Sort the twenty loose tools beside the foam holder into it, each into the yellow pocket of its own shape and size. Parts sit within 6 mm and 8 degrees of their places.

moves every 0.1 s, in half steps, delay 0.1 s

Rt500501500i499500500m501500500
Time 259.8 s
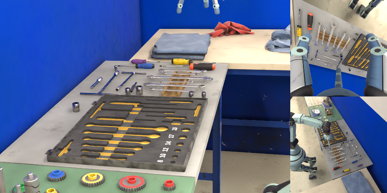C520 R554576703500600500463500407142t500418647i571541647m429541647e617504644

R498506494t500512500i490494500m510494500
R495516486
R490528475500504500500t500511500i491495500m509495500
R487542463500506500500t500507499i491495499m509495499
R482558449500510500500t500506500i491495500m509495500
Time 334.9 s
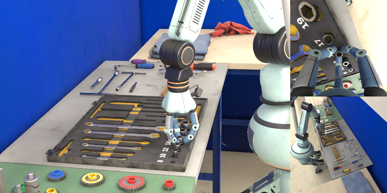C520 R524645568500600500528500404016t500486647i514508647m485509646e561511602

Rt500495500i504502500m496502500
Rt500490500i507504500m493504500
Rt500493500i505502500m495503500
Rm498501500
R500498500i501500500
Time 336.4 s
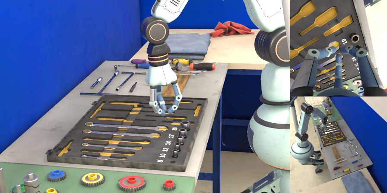C520 R514634601510599497530494405016t500483645i513508644m486508644e565508615

R485502624501498487500
R492502627501498487500
R501502625499498488500
R505502625499498488500
R512502625501498487500
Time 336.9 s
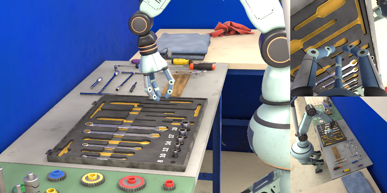C520 R512634634521598495530489405023t500481646i517510647m484509646e559511625

R518502626501498487500
R522502625500498486500
R526502623500498486500
R529502621499498488500
R534502622499498488500
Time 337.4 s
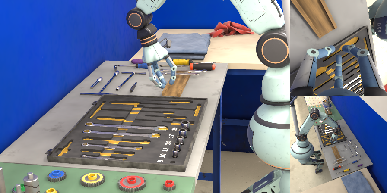C520 R518634668533594494530483406023t500481646i517510647m484509646e554517638

R536502621501498487500
R538502619500498486500
R538502619500498486500
R536504621498498487500
R536504621499498488500
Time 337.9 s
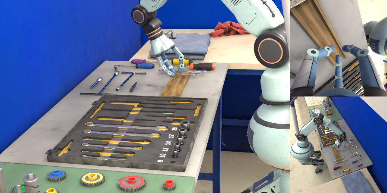C520 R528634701544590492529478407023t500481646i517510647m484509646e551526654

R536504616499498488500
R533506606499498488500
R529508592500498490500
R520510564502498492500
R513512540
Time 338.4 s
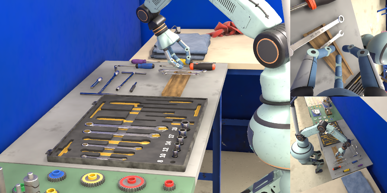C520 R538635729552585491527473408023t500481646i517510647m484509646e550540672

R505508518
hold
hold
hold
R499512498
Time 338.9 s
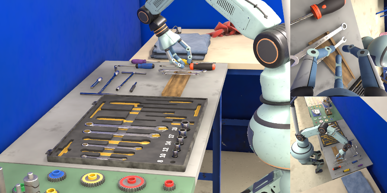C520 R539636732553584492528473408023t500481646i517510647m484509646e550543675

R501524497499500498500
R502532499
R500534500500498500500
R499530498
R499522498t500505500i495497499m503498500
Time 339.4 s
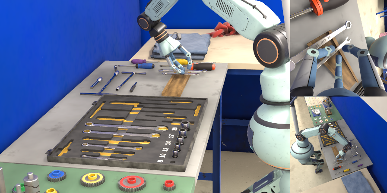C520 R539644732554584492528473408023t500481646i517510647m484509646e549547676

R498512501
R500506500t500505500i495497500
Rt500505500i496498500m504498500
Rt500501500i499499500m500501500
Rt500503498i497498497m504498498
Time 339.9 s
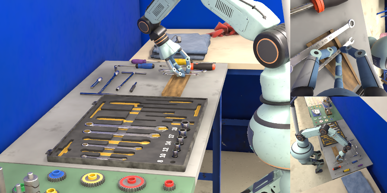C520 R539646732554584492528473408013t500486647i511507647m486508647e548548677

Rt500505496i493496495m508494495
R500498500t500506496i492496495m509493495
R500486500t500506497
R499470498i498499500
R494454480i501500501m506493496
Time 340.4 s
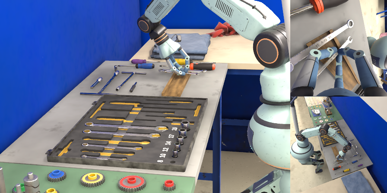C520 R539644732554584492528473408006t500487645i505503642m489508645e548548677

R484444455
R470454421500502500500
R462472398
R456486385m506491496
R455496381500502500500
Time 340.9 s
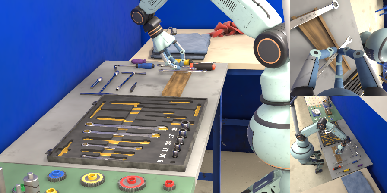C520 R532633713554584492528474408006t500487646i505503643m489508645e548536666

R455500381
R456500378
R456500378497504499500
R455500381
R456502382
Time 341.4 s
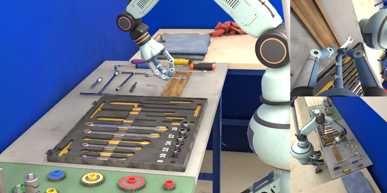C520 R520633680554584491526474407006t500487646i505503643m488507646e544529650

R456502382498502501500t500507497i500501501m506491495
R455500381
R456500382
R455500381500504500500
R456500382
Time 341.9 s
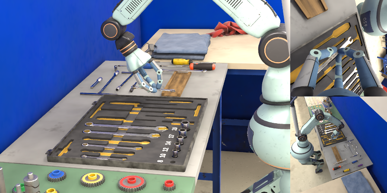C520 R508633647553584491526473407007t500487646i506504644m488507646e540527636

R456502382
R454502379498502501500
R453500382
R454500379498502501500
R457500384498504501500i501499500
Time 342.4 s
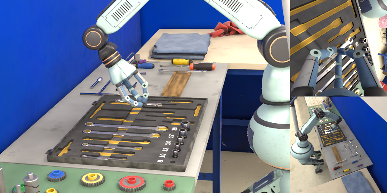C520 R495633615553584490524474407007t500487646i506504644m488507646e534531622

R455502381
R455502381
R455502381
R456502382498502501500
R457506384
